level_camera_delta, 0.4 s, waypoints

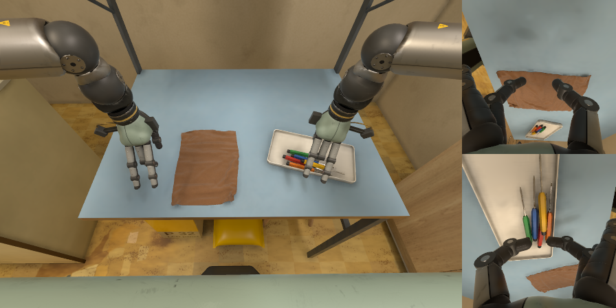R 247 501 361, -9 100 -3, -26 -5 -96, 22, tips 0 -21 128, 23 102 129, 0 19 130, -23 98 133. L -211 480 336, 14 99 0, -1 0 100, 43, tips 0 32 145, 23 -103 129, 0 -29 147, -23 -103 129. Base. Camera 574, 0 82 57, 100 0 0

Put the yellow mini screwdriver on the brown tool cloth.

R512528484502499506501t500500500i500500500m500500500r500504496 L500500500500500500501t500500500i500501501m500500500r500500500 B500500500
